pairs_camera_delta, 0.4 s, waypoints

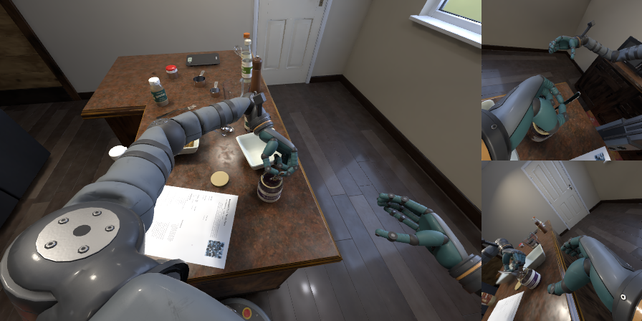R 333 126 446, -85 -18 50, 48 -67 56, 83, tips 15 -2 124, 21 96 125, 4 96 125, -12 97 122, -28 97 106. L 101 46 507, -15 98 -12, -99 -15 -1, 0, tips 18 -37 106, 19 -53 108, 6 -44 68, -10 -41 61, -22 -40 55. Camera 1470, 0 -65 -76

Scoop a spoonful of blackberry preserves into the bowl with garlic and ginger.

R: position x=+0 y=+0 z=+0 rotation rx=+0.1 ry=+0.1 rz=+0.4 grip=-1 thumb thumb_x=+0 thumb_y=+0 thumb_z=+0 index index_x=+0 index_y=+0 index_z=+0 middle middle_x=+0 middle_y=+0 middle_z=+0 ring ring_x=+0 ring_y=+1 ring_z=+0 little little_x=+0 little_y=+0 little_z=+0 | L: position x=+3 y=+13 z=+19 rotation rx=+0.8 ry=+0.2 rz=+1.0 grip=+1 thumb thumb_x=+1 thumb_y=-5 thumb_z=-3 index index_x=+0 index_y=+3 index_z=-1 middle middle_x=+0 middle_y=+0 middle_z=+0 ring ring_x=+0 ring_y=+0 ring_z=+0 little little_x=+1 little_y=+0 little_z=+0
